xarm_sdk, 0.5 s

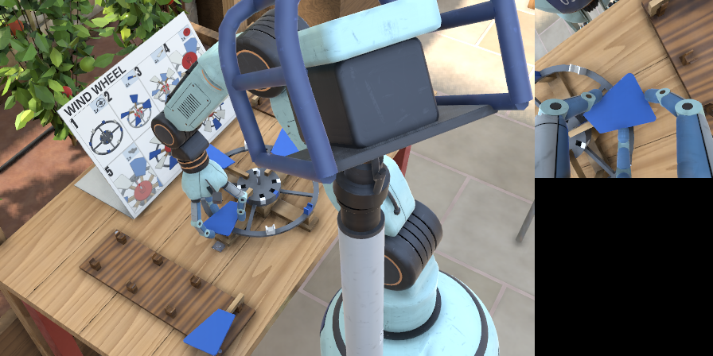R 362 -10 77, -34 1 -94, 81 51 -29, 69, tips 0 -42 146, 36 21 147, -38 21 147. Base. Camera -193 621 1157, 37 -54 -75, -84 -55 -2
arm.set_servo_cartesian([362.5, -10.0, 76.8, -162.7, -10.6, 118.6])
arm.set_gripper_position(413)
arm.move_thumb(0.0, -42.5, 146.2)
arm.move_index(36.2, 20.6, 146.8)
arm.move_middle(-38.0, 21.2, 146.6)
base.move(0.0, 0.0, 0.0)

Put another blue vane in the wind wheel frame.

arm.set_servo_cartesian([362.5, -9.9, 76.8, -162.7, -10.6, 118.6])
arm.set_gripper_position(458)
arm.move_thumb(0.0, -47.0, 146.4)
arm.move_index(40.7, 22.9, 147.1)
arm.move_middle(-42.3, 23.6, 146.8)
